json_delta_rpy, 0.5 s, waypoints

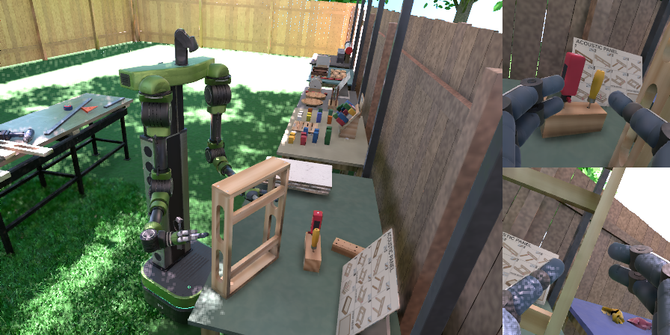R 500 -427 1018, 86 6 51, -21 -87 45, 42, tips 0 -30 145, 12 29 146, -12 29 146. L 585 5 994, 99 -3 11, -5 -98 17, 42, tips 0 30 145, 12 -29 146, -12 -29 147. Base. Camera 1194 -1224 1867, -46 76 -46, 84 54 6

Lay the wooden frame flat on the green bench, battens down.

{"right": {"position": {"x": 25.0, "y": 5.4, "z": -17.4}, "rotation": {"roll": 27.0, "pitch": 9.6, "yaw": 2.8}, "thumb": {"thumb_x": 0.0, "thumb_y": -0.3, "thumb_z": 0.1}, "index": {"index_x": 0.0, "index_y": 0.4, "index_z": 0.1}, "middle": {"middle_x": 0.0, "middle_y": 0.4, "middle_z": 0.1}}, "left": {"position": {"x": 0.9, "y": -104.4, "z": 7.4}, "rotation": {"roll": 8.9, "pitch": -11.7, "yaw": -6.1}, "thumb": {"thumb_x": 0.0, "thumb_y": 0.3, "thumb_z": -0.2}, "index": {"index_x": 0.0, "index_y": 0.3, "index_z": -0.1}, "middle": {"middle_x": 0.0, "middle_y": 0.2, "middle_z": 0.2}}}
